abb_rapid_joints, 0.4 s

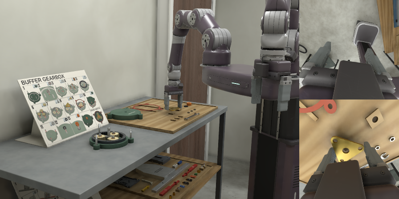R joints 92 54 23 86 0 17 -8, 42 -588 49, 0 1 -100, -100 -10 0, 77. L joints 39 -6 31 127 0 29 -39, 247 339 275, 0 0 -100, 0 -100 0, 94. Torso joints 866. Base. Camera 973 1089 483, -41 -89 -20, -91 42 1
T_ROB_R: MoveAbsJ [92.5,53.9,23.4,86.5,-0.5,16.5,-7.7], vmax, fine, tool0;
T_ROB_R: g_MoveTo 77.1;
T_ROB_L: MoveAbsJ [39.1,-6.5,30.7,126.6,0.0,29.1,-39.1], vmax, fine, tool0;
T_ROB_L: g_MoveTo 94.0;
Set_torso [865.6];
Set_base [0.0,0.0,0.0];

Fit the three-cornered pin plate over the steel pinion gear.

T_ROB_R: MoveAbsJ [92.4,52.6,23.2,87.3,-0.4,17.4,-7.7], vmax, fine, tool0;
T_ROB_R: g_MoveTo 67.1;
